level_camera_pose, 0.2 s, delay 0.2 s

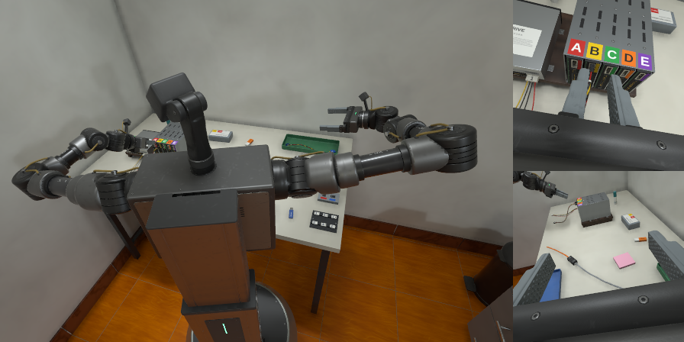R 242 555 921, -88 19 43, 42 -7 90, 110. L -557 723 1072, 27 57 77, 94 0 -34, 23. Base. Camera 910, -4 66 75, 100 6 0
R561639480412519543542493590110 L361681518527557577594500466023 B500500500

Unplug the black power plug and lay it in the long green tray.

R560639480 L361693525526557578595500468023
